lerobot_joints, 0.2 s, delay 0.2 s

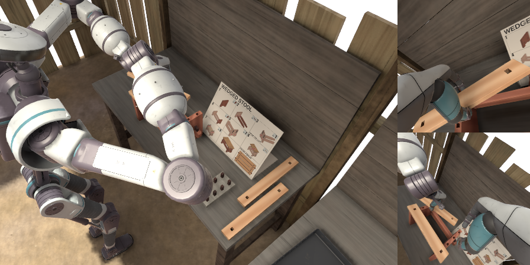R joints 119 64 -79 140 83 -78 54, 483 -143 480, 1 0 -100, 91 42 0, 16, tips 21 32 153, 23 84 155, 8 54 93. L joints 111 41 -107 129 49 -89 110, 590 86 248, 1 0 -100, -95 -30 -1, 47, tips 22 -25 153, 30 -92 155, 6 -93 154. Torso joints 530. Base. Camera 52 -949 1323, 37 48 -79, 79 -62 0
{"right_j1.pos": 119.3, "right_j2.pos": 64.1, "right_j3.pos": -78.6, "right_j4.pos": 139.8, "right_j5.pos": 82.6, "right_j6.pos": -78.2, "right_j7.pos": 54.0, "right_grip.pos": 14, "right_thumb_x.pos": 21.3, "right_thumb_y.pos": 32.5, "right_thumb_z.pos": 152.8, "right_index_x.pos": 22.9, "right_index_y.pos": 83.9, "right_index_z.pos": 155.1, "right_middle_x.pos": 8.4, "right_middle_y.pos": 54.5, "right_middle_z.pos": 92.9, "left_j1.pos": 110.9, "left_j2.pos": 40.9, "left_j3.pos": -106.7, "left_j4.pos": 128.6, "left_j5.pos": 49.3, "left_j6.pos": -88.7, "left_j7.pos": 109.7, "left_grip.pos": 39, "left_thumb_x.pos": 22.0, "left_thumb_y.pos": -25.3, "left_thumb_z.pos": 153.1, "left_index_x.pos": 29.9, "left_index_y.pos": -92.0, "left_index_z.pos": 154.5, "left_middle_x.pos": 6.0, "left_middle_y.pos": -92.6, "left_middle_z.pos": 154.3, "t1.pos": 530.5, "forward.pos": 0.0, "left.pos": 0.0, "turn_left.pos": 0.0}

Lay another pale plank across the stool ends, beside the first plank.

{"right_j1.pos": 119.3, "right_j2.pos": 64.0, "right_j3.pos": -78.6, "right_j4.pos": 139.9, "right_j5.pos": 82.6, "right_j6.pos": -78.2, "right_j7.pos": 54.1, "right_grip.pos": 14, "right_thumb_x.pos": 21.3, "right_thumb_y.pos": 32.7, "right_thumb_z.pos": 152.6, "right_index_x.pos": 22.7, "right_index_y.pos": 83.6, "right_index_z.pos": 155.1, "right_middle_x.pos": 8.8, "right_middle_y.pos": 54.1, "right_middle_z.pos": 93.0, "left_j1.pos": 110.2, "left_j2.pos": 34.1, "left_j3.pos": -106.4, "left_j4.pos": 128.8, "left_j5.pos": 47.6, "left_j6.pos": -84.2, "left_j7.pos": 104.8, "left_grip.pos": 27, "left_thumb_x.pos": 24.1, "left_thumb_y.pos": -46.1, "left_thumb_z.pos": 149.0, "left_index_x.pos": 30.0, "left_index_y.pos": -77.8, "left_index_z.pos": 151.4, "left_middle_x.pos": 5.5, "left_middle_y.pos": -85.7, "left_middle_z.pos": 152.8, "t1.pos": 530.4, "forward.pos": -0.1, "left.pos": 0.0, "turn_left.pos": 0.0}
